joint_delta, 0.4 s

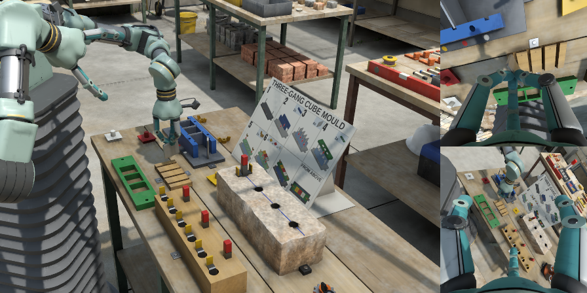R joints 69 35 -20 136 -114 110 -107, 358 -69 466, 19 79 -58, 97 -23 2, 142, tips 0 -82 147, 71 41 147, -71 41 147. L joints 59 55 -75 121 -146 109 -4, 401 260 100, 2 0 -100, 84 -54 2, 0, tips 0 10 145, 5 -4 145, -4 -4 145. Torso joints 456. Base. Camera 881 -1011 831, -21 85 -49, 97 24 0

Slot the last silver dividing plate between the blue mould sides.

L457510598498445563853542t500470478i465521464m534521463 B500500500
